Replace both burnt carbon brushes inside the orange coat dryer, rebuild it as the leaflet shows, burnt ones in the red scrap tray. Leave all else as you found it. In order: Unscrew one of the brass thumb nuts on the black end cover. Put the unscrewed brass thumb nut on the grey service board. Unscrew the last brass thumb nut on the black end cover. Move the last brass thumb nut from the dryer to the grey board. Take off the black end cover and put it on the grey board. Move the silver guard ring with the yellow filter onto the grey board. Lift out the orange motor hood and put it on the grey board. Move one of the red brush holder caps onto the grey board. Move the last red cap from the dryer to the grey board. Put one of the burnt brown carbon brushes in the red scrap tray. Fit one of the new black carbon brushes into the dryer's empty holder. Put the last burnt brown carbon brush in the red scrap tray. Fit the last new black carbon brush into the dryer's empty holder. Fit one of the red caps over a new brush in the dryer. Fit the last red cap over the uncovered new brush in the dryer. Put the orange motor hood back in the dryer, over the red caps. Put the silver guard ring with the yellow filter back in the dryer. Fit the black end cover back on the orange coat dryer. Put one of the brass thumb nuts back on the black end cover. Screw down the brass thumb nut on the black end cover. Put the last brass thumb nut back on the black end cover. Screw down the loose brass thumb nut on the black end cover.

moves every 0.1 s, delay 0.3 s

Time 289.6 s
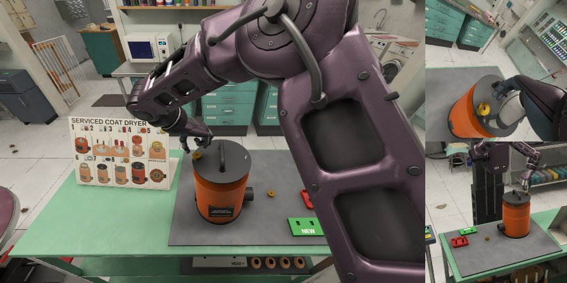C541 R488582340500600500580500560038t513514605i520564605m505565605r492534555l482533549e524507297

R528498499500466500500l501499501e558498497
R528499499500466500500e560505496
R527499499500466500500e565515497
R527499499500466500500e570527498
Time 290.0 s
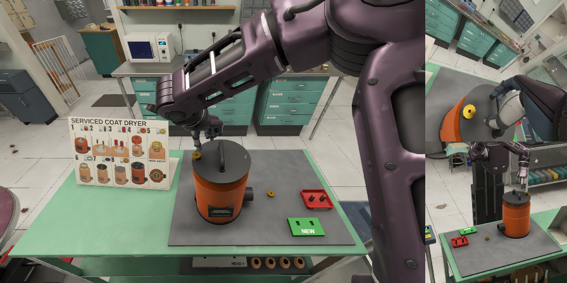C541 R497579340500600500544500590038t513514605i520564605m505565605r492534556l482533549e545503295

R527499500500466500500e566530493
R528500500500467500500
R528500499500468500500e554531484
R531501499500468500500e552534481
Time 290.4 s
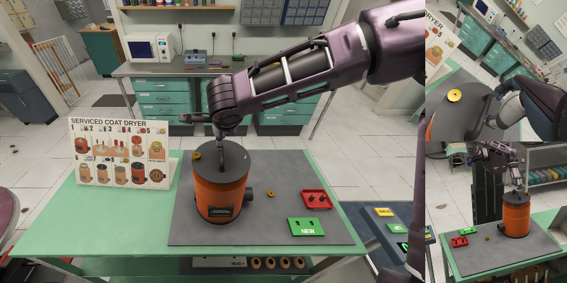C541 R508579340500600500499500600038t513514605i520564605m505565605r492534556l482532550e570512293

R537503500500467500500
R542504500500466500500
R544505500500465499500
R543506500500465499500
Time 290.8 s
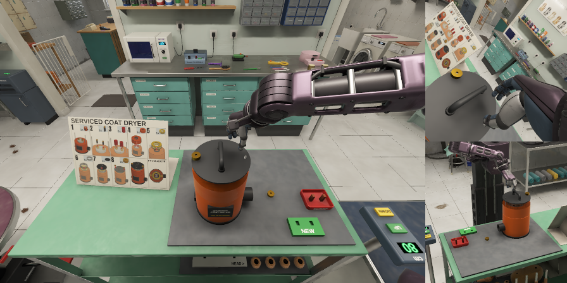C542 R522579340500600500451500587038t513514605i520564605m505565605r492534556l482532550e590524286

R540509500500465499500
R537513501500465500500
R532517502500467500500
R528525502500472500500
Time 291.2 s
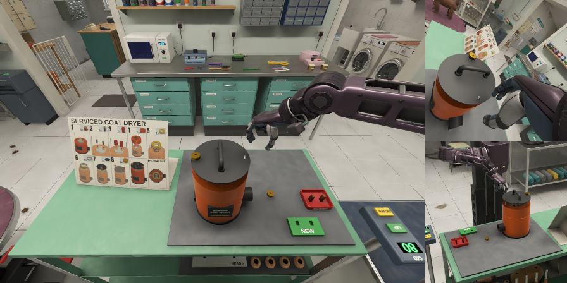C541 R537581340500600500421501561038t513514605i520564605m505565605r492534556l482532550e601536278

R523536503500479499500e499515506
R519547504500484499500e497515508
R513553505501488499500
R508556505501489499500
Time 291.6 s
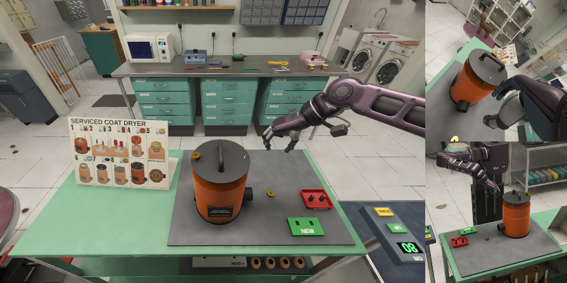C542 R549589341500600500403500524038t513514605i520564605m505565605r492534556l482532550e602544280

R506557505500489499500
R505557505500489500500
R505557505500489500500e484527519
R505557505501489500500e481528520
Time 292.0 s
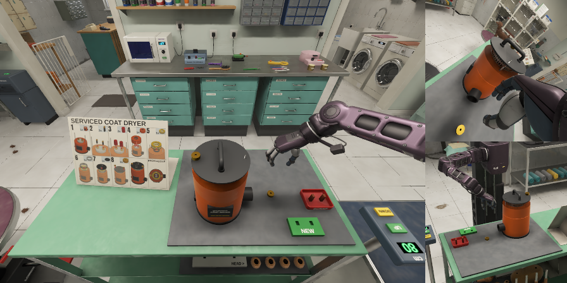C541 R555610343500600500400500508038t513514605i520564605m505565605r492534556l482532550e599552285

R505556505501489499500e478530519
R505552505501490499500e476532518
R504543504501492499500
R503529502501495500500
